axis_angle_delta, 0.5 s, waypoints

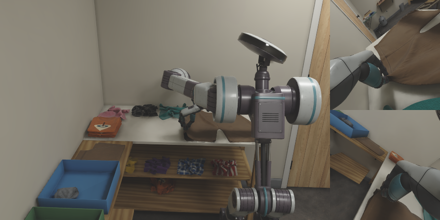R 449 374 895, 1 16 -99, -2 99 16, 0, tips 20 45 153, 30 58 153, 5 57 153. L 879 282 864, 4 5 -100, 0 100 5, 0, tips 23 -54 152, 30 -75 153, 6 -70 154. Base. Camera -1354 394 1815, 91 6 -41, 6 -100 0

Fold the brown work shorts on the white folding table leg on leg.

right position: 0.1 -1.2 3.6; rotation: 1.00 0.08 -0.01 3.3; thumb: 0.5 3.1 -1.3; index: -0.1 -1.9 -0.9; middle: 0.2 -0.8 -0.5
left position: 0.0 -0.6 2.4; rotation: 0.88 -0.48 0.03 2.3; thumb: 0.3 -2.9 -1.4; index: -0.1 1.8 -0.7; middle: 0.1 1.0 -0.5
base: 0.0 0.0 0.0
